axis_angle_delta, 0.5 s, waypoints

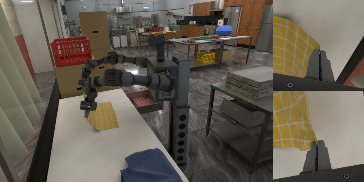R 754 -280 952, 25 26 -93, 93 21 31, 2. L 652 173 950, 34 -14 -93, 93 20 31, 2. Base. Camera 367 1302 1604, -8 -91 -40, -99 11 -5

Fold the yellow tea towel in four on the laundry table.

right position: -3.7 -0.6 -0.1; rotation: 0.04 -0.68 -0.73 0.7; gripper: 0.1
left position: -3.2 -0.5 -0.1; rotation: 0.06 -0.89 -0.45 1.1
